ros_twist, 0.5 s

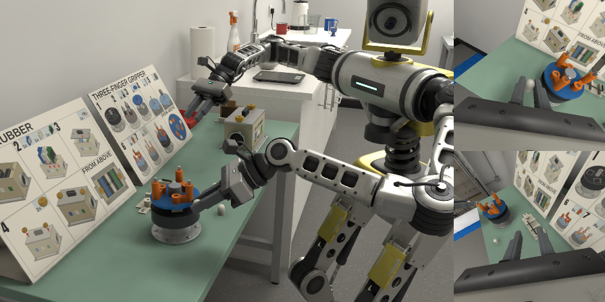R 472 -286 205, 75 33 -57, 39 -92 0, 30. L 604 70 133, 76 -36 -55, -42 -91 0, 18. Base. Camera 908 828 603, -40 -83 -39, -90 43 1

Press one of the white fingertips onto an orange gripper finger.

right_twist: {linear: {x: 0.000, y: 0.000, z: 0.000}, angular: {x: 0.00, y: 0.00, z: 0.00}}
right_gripper: {position: 0.030}
left_twist: {linear: {x: -0.018, y: -0.120, z: 0.119}, angular: {x: 0.00, y: 0.00, z: 0.00}}
left_gripper: {position: 0.000}
cmd_vel: {linear: {x: 0.000, y: 0.000}, angular: {z: 0.000}}
